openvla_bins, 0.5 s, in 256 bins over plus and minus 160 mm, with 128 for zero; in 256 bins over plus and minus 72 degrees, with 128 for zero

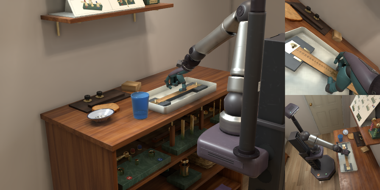R 164 -20 1817, 2 95 32, -73 -21 65, 31, tips 16 15 107, 16 78 108, 6 44 74, -10 40 66, -22 39 60. Base. Camera 642, -3 -94 -34

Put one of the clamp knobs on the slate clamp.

128 122 126 128 128 128 81 128 128 128 128 128 128 128 128 128 128 128 128 128 128 128 128 128 128
